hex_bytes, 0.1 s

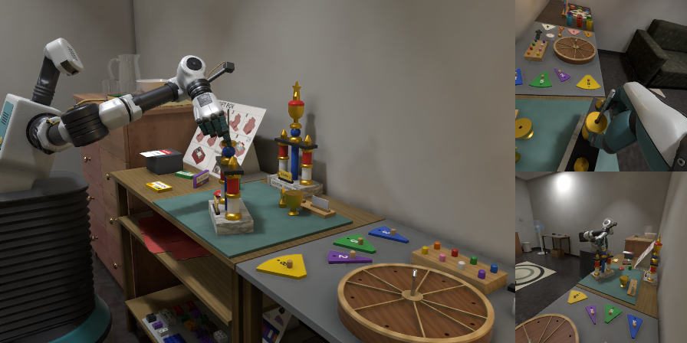R -80 246 1211, 37 93 6, 17 -1 -99, 23, tips 15 19 124, 15 69 126, 6 45 63, -10 43 56, -22 42 51. Base. Camera 1210, 0 27 96, 100 0 0

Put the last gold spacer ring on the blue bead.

800800800800800800C5A7FA7B98077F984880D800800800800800800800800800800800800
